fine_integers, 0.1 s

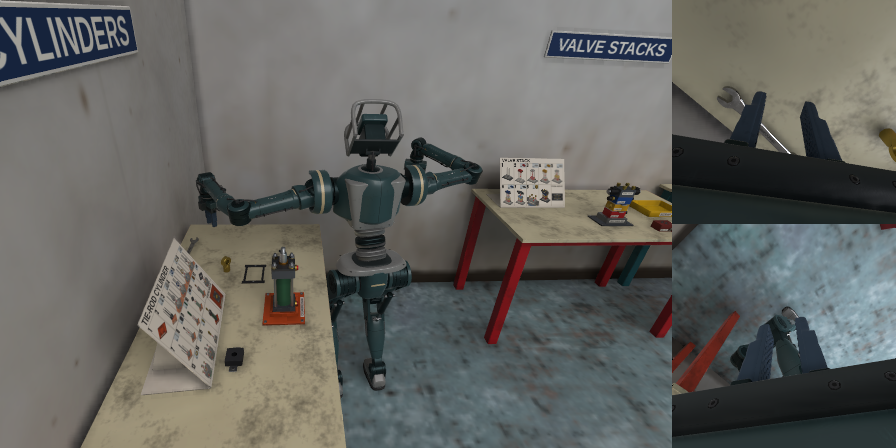R 333 -378 214, 1 -1 -100, -51 -86 0, 25. L 275 652 112, -1 -1 -100, -88 -48 1, 38. Base. Camera -1325 575 967, 83 -27 -48, -28 -96 5
33290,-37796,21422,30244,-8340,147,2496,27512,65198,11174,26975,-15920,-9,3762,0,0,0

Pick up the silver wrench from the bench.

33314,-37790,21450,30238,-8340,149,2496,27039,69834,9674,29361,-11152,36,3762,1,5,1
